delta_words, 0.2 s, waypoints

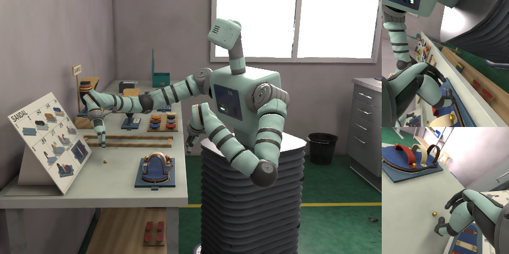R -343 488 1444, 10 99 2, 21 0 -98, 14, tips 14 20 90, 14 56 91, 5 37 60. L -8 479 1371, -34 94 -1, 1 0 -100, 11, tips 15 -23 90, 14 -56 92, 5 -37 62. Base. Camera 548, 0 27 96, 100 -1 0

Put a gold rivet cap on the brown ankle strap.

R right 1 down 11 near 21 ccw 4 open 1t500500500i500501500m500500502 L right 0 open 1t500501500i500500499m500500500 B500500500
